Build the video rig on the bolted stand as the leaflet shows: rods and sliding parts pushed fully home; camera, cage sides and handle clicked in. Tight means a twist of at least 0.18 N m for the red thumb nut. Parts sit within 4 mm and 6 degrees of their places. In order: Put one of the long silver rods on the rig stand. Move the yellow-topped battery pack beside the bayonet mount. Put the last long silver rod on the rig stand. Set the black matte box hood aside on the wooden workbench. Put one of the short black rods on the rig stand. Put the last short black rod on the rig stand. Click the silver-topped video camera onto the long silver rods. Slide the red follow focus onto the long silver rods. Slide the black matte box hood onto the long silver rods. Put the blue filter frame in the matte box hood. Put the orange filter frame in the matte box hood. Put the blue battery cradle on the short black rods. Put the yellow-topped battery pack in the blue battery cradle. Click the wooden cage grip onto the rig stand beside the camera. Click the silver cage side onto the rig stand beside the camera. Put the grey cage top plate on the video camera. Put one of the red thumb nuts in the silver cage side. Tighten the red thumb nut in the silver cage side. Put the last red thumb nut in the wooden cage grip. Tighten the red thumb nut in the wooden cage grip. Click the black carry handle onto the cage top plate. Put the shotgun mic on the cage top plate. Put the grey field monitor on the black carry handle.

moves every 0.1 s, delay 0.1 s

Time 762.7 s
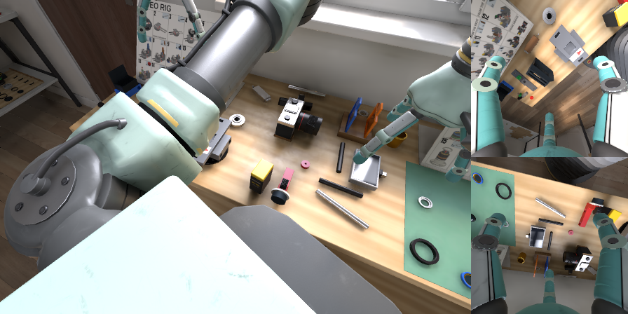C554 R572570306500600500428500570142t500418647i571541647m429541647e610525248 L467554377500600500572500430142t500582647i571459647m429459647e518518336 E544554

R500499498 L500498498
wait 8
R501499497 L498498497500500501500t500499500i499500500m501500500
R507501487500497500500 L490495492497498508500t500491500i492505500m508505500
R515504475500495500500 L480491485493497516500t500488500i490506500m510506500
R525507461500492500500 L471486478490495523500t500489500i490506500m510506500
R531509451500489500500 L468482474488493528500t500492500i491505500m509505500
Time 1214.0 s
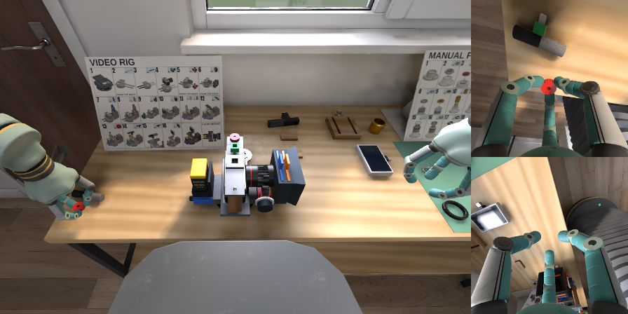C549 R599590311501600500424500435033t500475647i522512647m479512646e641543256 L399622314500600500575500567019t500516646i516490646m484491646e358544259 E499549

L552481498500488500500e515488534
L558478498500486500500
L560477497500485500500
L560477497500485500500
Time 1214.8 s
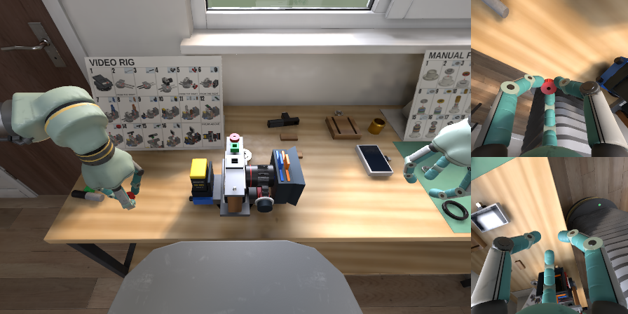C549 R599590311501600500424500435033t500475647i522512647m479512646e641543256 L438608313500600500549500587019t500516646i516490646m484491646e372537285 E499549

L560477497500485500500e546486543
L560477498500485500500
L559478498500485499500
L559478498500485499500i483510490m517509491
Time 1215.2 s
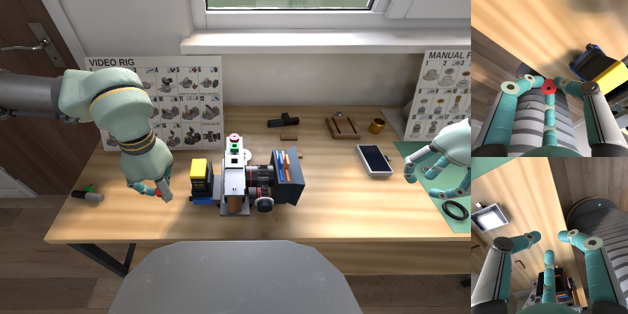C549 R599590311500600500424500435033t500475647i522512647m479512646e641543256 L459600313499600500532500595019t500516646i516490646m484491646e388532300 E499549

L559478497500485499500
L560477497500485500500
L559477497500485500500
L557478498500486499500
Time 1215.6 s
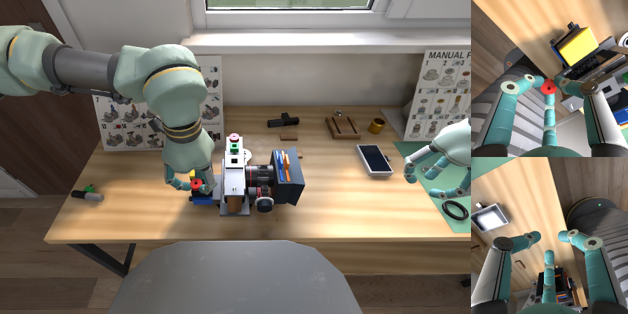C549 R599590311500600500424500435033t500475647i522512647m479512646e641543256 L480593312499600500515500599019t500516646i516491646m484491646e408528311 E499549

L552482498500487499500
L537495498500491499500
L521508498500494500500
L507511499
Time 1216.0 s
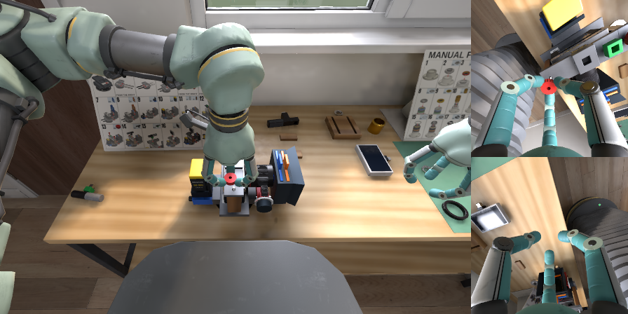C549 R599591311500600500424500435033t500475647i522512647m479512646e640543256 L497589312500600500500500600019t500516646i516491646m484491646e426526317 E499549

L501507499
L499501499501500499500
hold
hold
